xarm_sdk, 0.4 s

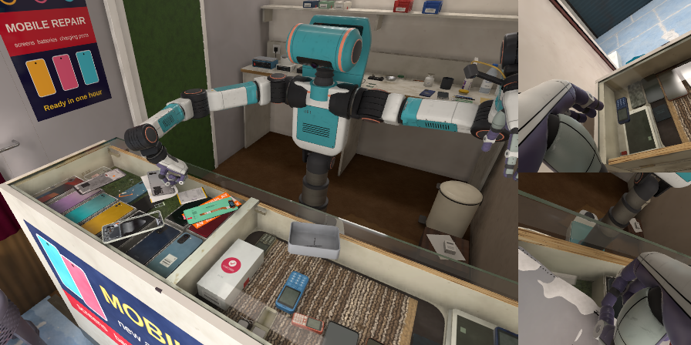R 566 -306 951, 16 -9 -98, -85 49 -18, 0, tips 17 43 102, 20 52 102, 7 33 70, -8 28 64, -17 31 57. L 420 520 1241, 0 0 -100, -94 -34 0, 93, tips 15 10 122, 21 -103 119, 4 -105 123, -13 -106 119, -28 -102 98. Camera 1127 380 1550, -72 -44 -54, -52 85 0
right.set_servo_cartesian([565.8, -306.0, 950.9, -169.5, 0.0, -120.2])
right.set_gripper_position(0)
right.move_thumb(16.8, 43.0, 102.1)
right.move_index(20.2, 52.2, 102.0)
right.move_middle(7.0, 32.5, 69.9)
right.move_ring(-7.7, 28.4, 64.2)
right.move_little(-17.0, 31.0, 56.6)
left.set_servo_cartesian([420.3, 519.9, 1240.9, -179.9, 0.0, -70.2])
left.set_gripper_position(850)
left.move_thumb(15.0, 9.7, 122.0)
left.move_index(21.2, -103.4, 119.0)
left.move_middle(4.0, -104.9, 122.9)
left.move_ring(-12.5, -105.6, 119.4)
left.move_little(-28.4, -101.5, 98.4)

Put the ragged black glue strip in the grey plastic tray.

right.set_servo_cartesian([566.1, -305.0, 956.7, -169.5, 0.0, -120.2])
right.set_gripper_position(2)
right.move_thumb(17.7, 42.1, 102.1)
right.move_index(20.2, 52.2, 101.0)
right.move_middle(7.0, 32.3, 72.5)
right.move_ring(-8.6, 29.3, 63.7)
right.move_little(-16.0, 31.0, 59.1)
left.set_servo_cartesian([420.3, 520.0, 1240.7, -179.9, 0.0, -70.1])
